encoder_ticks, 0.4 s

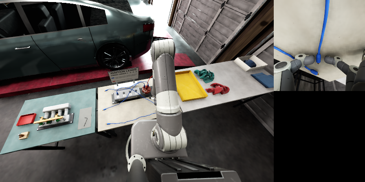R joints -5 53 -9 130 120 -12 -81, 381 -106 734, -12 -28 -95, 84 -55 6, 24, tips 0 -24 156, 30 125 157, 0 23 160, -30 125 157. Torso joints 797. Base. Camera 9 155 1652, 54 -2 -84, -3 -100 0
1988,2645,1941,3527,3416,1913,1122,24,0,-24,156,30,125,157,0,23,160,-30,125,157,797,0,0,2048

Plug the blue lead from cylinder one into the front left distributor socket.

1977,2652,1932,3524,3412,1921,1130,16,0,-21,158,30,125,156,0,17,160,-30,125,157,797,0,0,2048
